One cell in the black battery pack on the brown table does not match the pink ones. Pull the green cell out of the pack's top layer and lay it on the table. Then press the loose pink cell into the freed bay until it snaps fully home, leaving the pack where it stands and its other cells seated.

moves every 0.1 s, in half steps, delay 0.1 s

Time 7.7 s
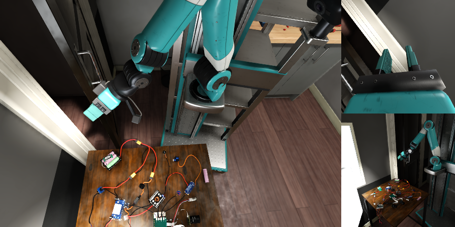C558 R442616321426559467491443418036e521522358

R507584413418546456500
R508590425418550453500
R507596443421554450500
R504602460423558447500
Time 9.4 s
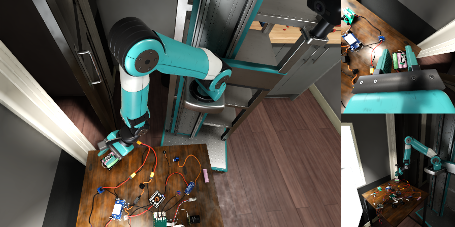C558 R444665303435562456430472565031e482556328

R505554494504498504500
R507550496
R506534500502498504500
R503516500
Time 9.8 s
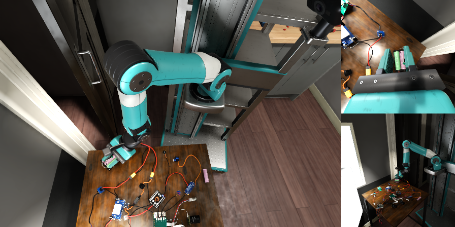C558 R445675302434561457429469564028e478567322

hold
hold
R500510500501502499491
R501518501
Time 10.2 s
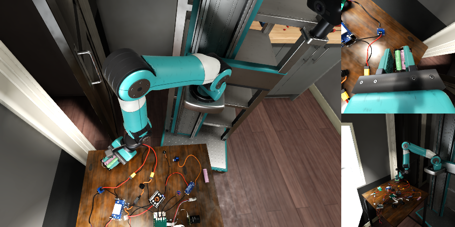C558 R445677302433561457429468563028e478569321

R501524501499502499500
R500522500499504499500
R500516500
hold
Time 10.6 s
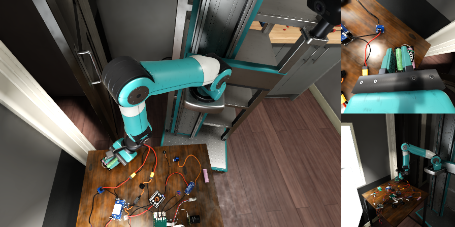C558 R446681302433561458430469565019e477573319

hold
hold
R500502500
R499506501
R499510501
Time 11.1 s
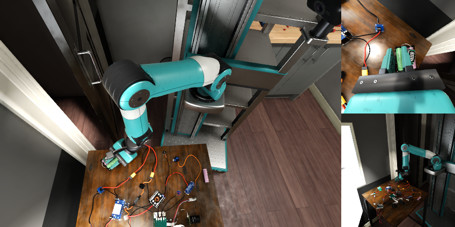C558 R446682302433561458431469565019e477573318

R499510501
R499510501501498501500
R496510502
R500500500500500500500
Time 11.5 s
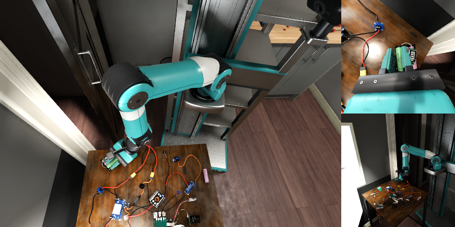C558 R445684302433561458430468564019e476575318

hold
hold
hold
hold
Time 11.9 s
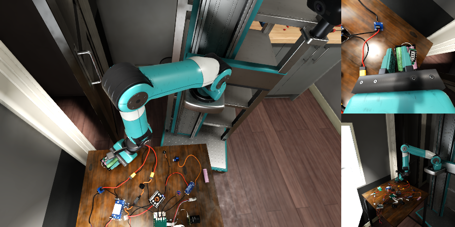C558 R445684302433561458430468564019e476575318

hold
R500498500500500500495
R499498501
R497504503
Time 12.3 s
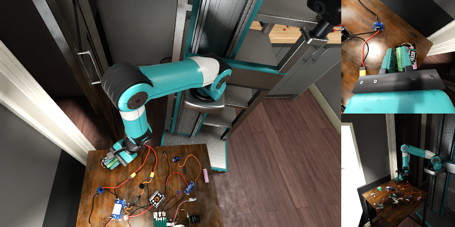C558 R445683302433561458430468564015e476575318

R497510503
R497516503
R497520503501500499492
R497522503
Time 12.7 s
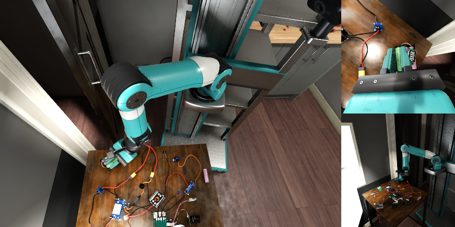C558 R445684302432560457431468564015e475576319

R499518501
R500502500
R504484498
R504482498
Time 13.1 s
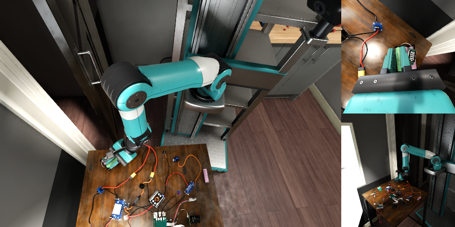C558 R445682302433561458431468564009e476574319

hold
R500498500
R500498500
hold
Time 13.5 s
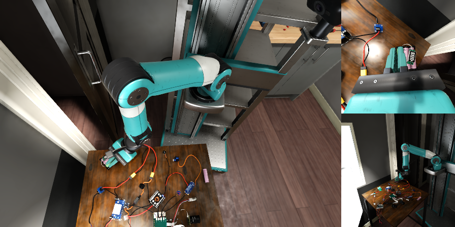C558 R445681302433562458430468564005e477573320

R500500500500500500514
R501500499
R503502497
R504502496
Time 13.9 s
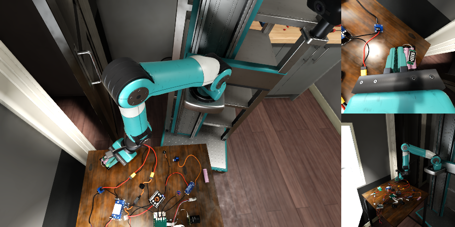C558 R445681302433562458430468564005e477573319

R501500499499500501500
hold
hold
hold
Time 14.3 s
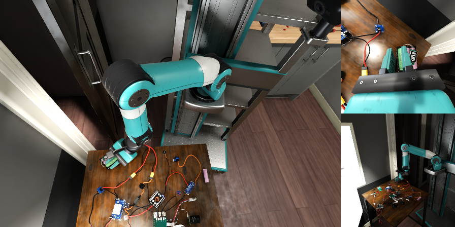C558 R445681302433561458431468565019e477573319

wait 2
R496502504497502503500
R495504506496504504500
R496506504
R496508502
R494508503
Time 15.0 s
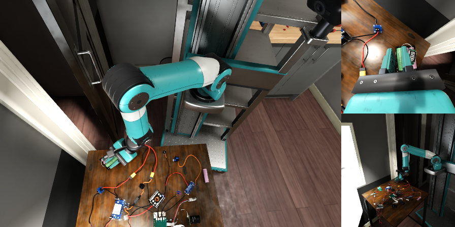C558 R445682303431559458432468566019e476576318

R497508503
R499508501
R499508501
R501500501
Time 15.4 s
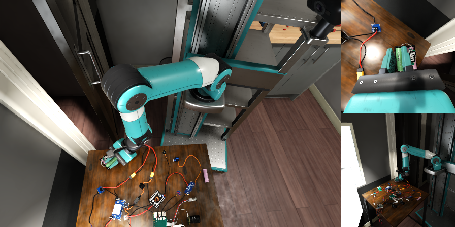C558 R444684303431558457432468566019e476577318

hold
hold
hold
hold
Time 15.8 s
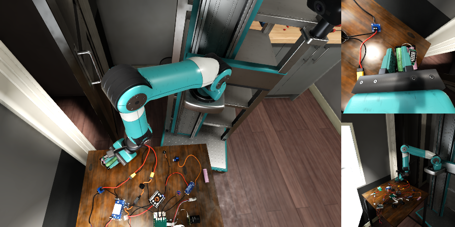C558 R444684303431559458432468566019e476577318

hold
R501498499
R501496499
R500496500
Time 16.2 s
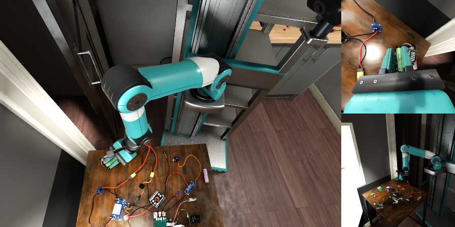C558 R444683303431559458432468566019e476577318

R499498501
hold
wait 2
R500500500500500500497
hold
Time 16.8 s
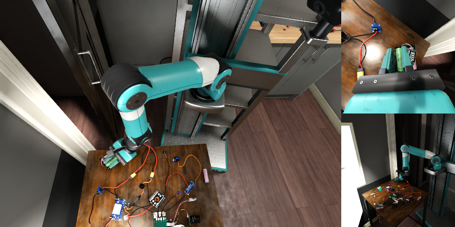C558 R444683303431559458432468566019e476576319

R500504500
R499510501
R497518503
R497524503
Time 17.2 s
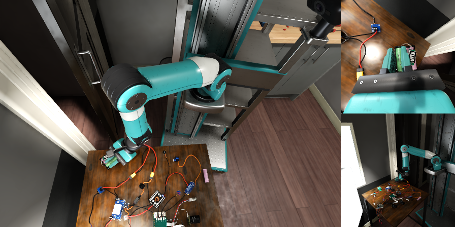C558 R444684303431558458432468566016e475577319

R499528504500500497491
hold
hold
hold
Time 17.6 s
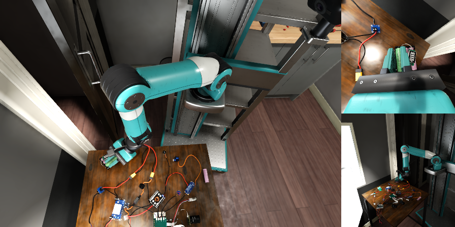C558 R444684303430556456433468566014e474578320

hold
hold
R501506501
R503486500
R503482500
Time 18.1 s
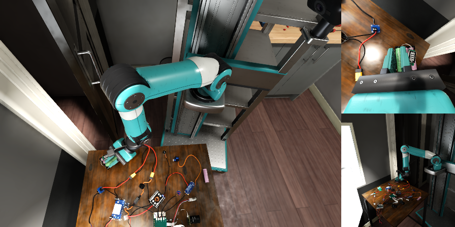C558 R444683304431558457432468566014e475576320

R503490497
hold
R501498499
hold
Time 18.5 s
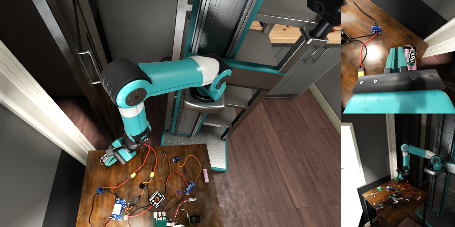C558 R444681303431559457432468566004e476574320

hold
R500494500
R500486500
R500478500501496499500
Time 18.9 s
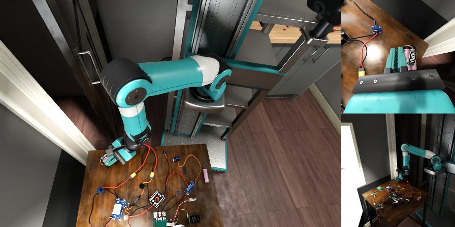C558 R444681303431559457432469566004e476573320

R500474500503490497500
R500476500507478496500
R501482499510468493500
R503488497511456488540
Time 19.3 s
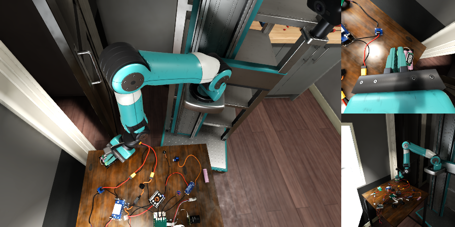C558 R444676303436561454427468560004e474568329

R504492496514444485540
R504496498517436485540
R506498500518432484528
R504502501518432484500
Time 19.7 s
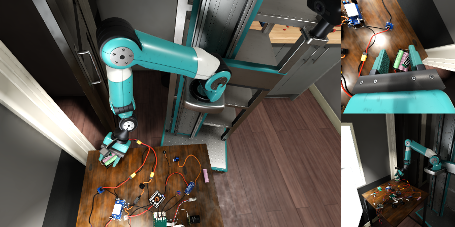C558 R445674303461572442408471526057e469564344

R506504503518432484500
R506506503519434482500
R506506505519434482500
R506508505518438484500
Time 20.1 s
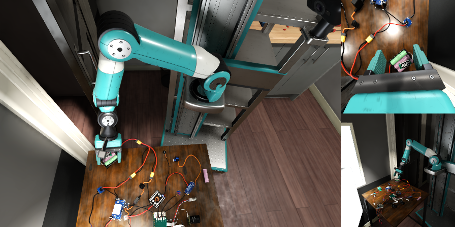C558 R446675303500582443405483475066e468564348

R506510505517442485500
R504510504514454488500
R503510503510470493500
R503508503505484494500
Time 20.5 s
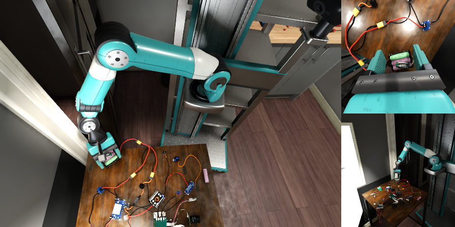C558 R447677304530586459422497437066e466569345

hold
hold
hold
R501502499501500501496
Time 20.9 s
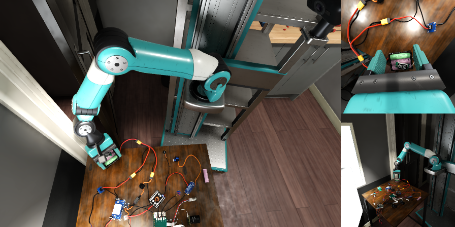C558 R447678305535586463427501432066e465571344

R501506499500502503500
R501510499
R501512501500502500500
R500512500
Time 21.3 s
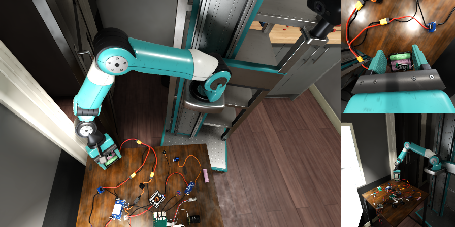C558 R447679304533587463426500433062e465572344

R500512500
R500512500
R500512500
R500512500
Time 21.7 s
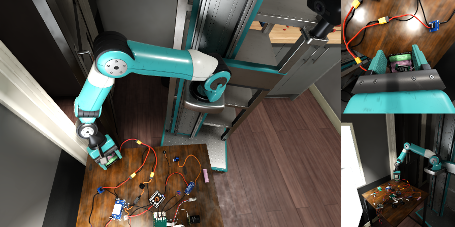C558 R447681304533587463426500433062e464574344

R500512500
R500510500
R500500500
hold
